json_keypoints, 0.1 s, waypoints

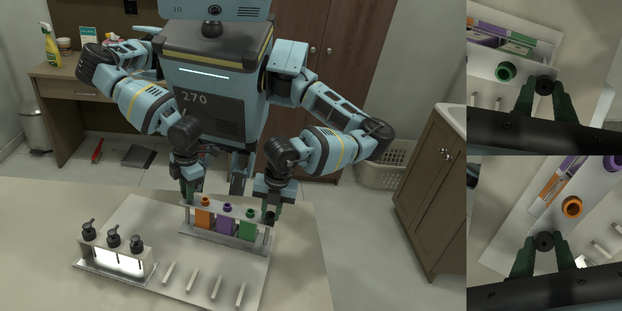R 428 67 147, 0 0 -100, 59 81 0, 27. L 420 317 147, 0 0 -100, -11 99 0, 25. Base. Camera 1082 388 807, -78 -23 -58, -32 95 6
{"right": {"points": [427.9, 66.3, 267.0, 414.2, 47.8, 147.0, 441.7, 85.4, 147.1]}, "left": {"points": [419.9, 316.5, 266.9, 417.7, 338.8, 146.9, 422.6, 294.2, 146.9]}, "base": [0.0, 0.0, 0.000]}

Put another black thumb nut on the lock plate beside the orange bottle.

{"right": {"points": [427.5, 67.1, 265.9, 418.3, 64.1, 145.9, 437.8, 68.4, 146.0]}, "left": {"points": [418.3, 317.4, 263.9, 424.5, 325.3, 143.9, 413.0, 308.8, 143.9]}, "base": [-0.1, -0.1, 0.000]}
